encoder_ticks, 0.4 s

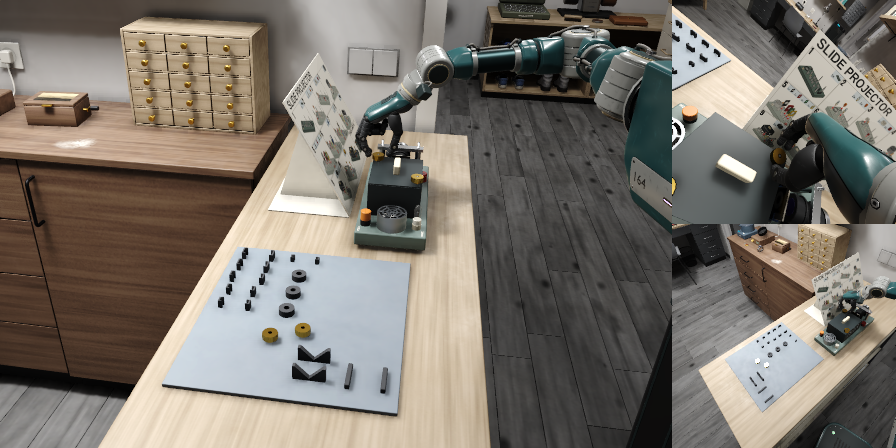R joints 104 107 -109 106 73 -49 19, 409 -531 141, 1 0 -100, 97 -24 1, 31, tips 15 24 124, 23 70 125, 7 70 125, -10 40 66, -21 39 59. Torso joints 772. Base. Camera 672 781 695, -11 -87 -49, -99 12 2
3226,3265,803,3255,2880,1494,2264,31,15,24,124,23,70,125,7,70,125,-10,40,66,-21,39,59,772,0,0,2048

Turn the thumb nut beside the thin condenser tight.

3234,3242,799,3132,3222,1485,1714,32,15,23,125,23,71,125,7,71,125,-10,40,66,-21,39,60,772,0,0,2048
